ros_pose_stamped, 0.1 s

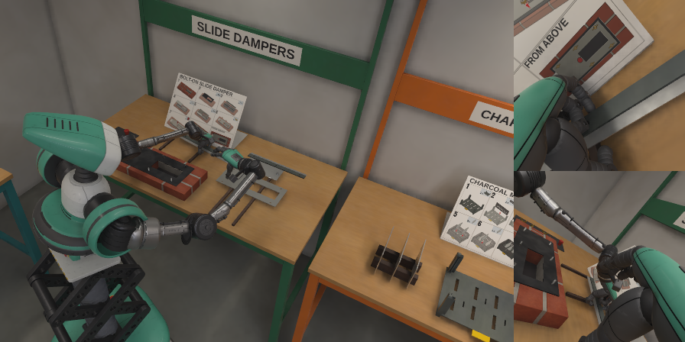R 611 -18 194, -5 58 -82, -6 81 58, 96, tips 15 -12 123, 21 106 124, 4 106 125, -13 107 122, -28 104 102. L 754 302 0, -3 7 -100, -94 -33 0, 28, tips 16 -17 106, 16 -77 107, 6 -44 74, -10 -40 66, -22 -39 60. Base. Camera -245 -1133 1397, 52 54 -66, 76 -64 8
right_pose: {position: {x: 0.6111, y: -0.0175, z: 0.1937}, orientation: {x: 0.039, y: -0.952, z: -0.304, w: 0.016}}
right_gripper: {position: 0.0960}
right_thumb: {thumb_x: 0.0150, thumb_y: -0.0121, thumb_z: 0.1231}
right_index: {index_x: 0.0211, index_y: 0.1057, index_z: 0.1242}
right_middle: {middle_x: 0.0040, middle_y: 0.1064, middle_z: 0.1253}
right_ring: {ring_x: -0.0125, ring_y: 0.1067, ring_z: 0.1216}
right_little: {little_x: -0.0282, little_y: 0.1044, little_z: 0.1022}
left_pose: {position: {x: 0.7538, y: 0.3017, z: 0.0000}, orientation: {x: -0.814, y: 0.579, z: 0.032, w: 0.021}}
left_gripper: {position: 0.0279}
left_thumb: {thumb_x: 0.0164, thumb_y: -0.0173, thumb_z: 0.1065}
left_index: {index_x: 0.0161, index_y: -0.0767, index_z: 0.1073}
left_middle: {middle_x: 0.0064, middle_y: -0.0437, middle_z: 0.0742}
left_ring: {ring_x: -0.0098, ring_y: -0.0401, ring_z: 0.0662}
left_little: {little_x: -0.0216, little_y: -0.0392, little_z: 0.0596}
base: {forward: 0.0000, left: 0.0000, turn_left: 0.000}

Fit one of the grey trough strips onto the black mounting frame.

right_pose: {position: {x: 0.6111, y: -0.0174, z: 0.1937}, orientation: {x: 0.039, y: -0.952, z: -0.304, w: 0.015}}
right_thumb: {thumb_x: 0.0149, thumb_y: -0.0120, thumb_z: 0.1231}
right_index: {index_x: 0.0211, index_y: 0.1056, index_z: 0.1243}
right_ring: {ring_x: -0.0126, ring_y: 0.1067, ring_z: 0.1216}
right_little: {little_x: -0.0282, little_y: 0.1043, little_z: 0.1022}
left_pose: {position: {x: 0.7545, y: 0.3027, z: 0.0065}, orientation: {x: -0.814, y: 0.580, z: 0.030, w: 0.022}}
left_gripper: {position: 0.0217}
left_thumb: {thumb_x: 0.0164, thumb_y: -0.0223, thumb_z: 0.1065}
left_index: {index_x: 0.0161, index_y: -0.0717, index_z: 0.1073}
left_middle: {middle_x: 0.0064, middle_y: -0.0437, middle_z: 0.0749}
left_ring: {ring_x: -0.0094, ring_y: -0.0402, ring_z: 0.0660}
left_little: {little_x: -0.0210, little_y: -0.0391, little_z: 0.0602}
